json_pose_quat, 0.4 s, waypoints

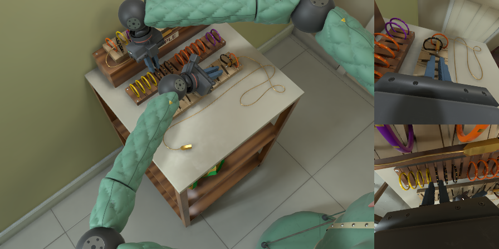R 901 92 82, -25 0 -97, 2 -100 0, 11. L 765 -70 38, -5 -90 -43, -100 5 0, 10. Camera 337 423 1017, 32 -26 -91, -67 -74 -2
{"right": {"position": [0.901, 0.092, 0.082], "rotation": [0.000, -0.992, -0.011, 0.127], "gripper": 0.011}, "left": {"position": [0.765, -0.070, 0.038], "rotation": [0.388, 0.580, -0.614, 0.370], "gripper": 0.010}}

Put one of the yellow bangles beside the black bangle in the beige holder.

{"right": {"position": [0.904, 0.114, 0.079], "rotation": [0.002, -0.991, 0.024, 0.129]}, "left": {"position": [0.765, -0.071, 0.038], "rotation": [0.387, 0.580, -0.614, 0.369]}}
